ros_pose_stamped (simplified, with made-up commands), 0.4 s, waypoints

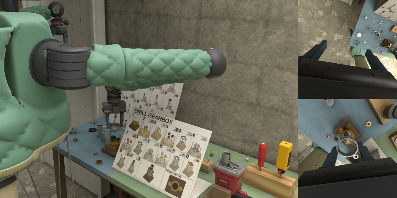R 522 -23 152, 0 0 -100, 80 -60 0, 57. L 625 476 480, 0 0 -100, -3 -100 0, 110. Base. Camera -545 -955 762, 78 53 -32, 57 -82 1
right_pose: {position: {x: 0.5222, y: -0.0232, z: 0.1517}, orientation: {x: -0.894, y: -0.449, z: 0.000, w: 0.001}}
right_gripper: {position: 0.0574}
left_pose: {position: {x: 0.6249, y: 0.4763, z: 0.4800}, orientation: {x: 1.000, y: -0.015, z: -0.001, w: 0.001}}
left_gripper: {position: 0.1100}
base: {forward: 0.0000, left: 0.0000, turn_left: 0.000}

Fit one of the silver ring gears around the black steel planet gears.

right_pose: {position: {x: 0.5231, y: -0.0229, z: 0.1249}, orientation: {x: -0.894, y: -0.449, z: -0.001, w: 0.001}}
right_gripper: {position: 0.0475}
left_pose: {position: {x: 0.6249, y: 0.4763, z: 0.4796}, orientation: {x: 1.000, y: -0.015, z: -0.001, w: 0.001}}
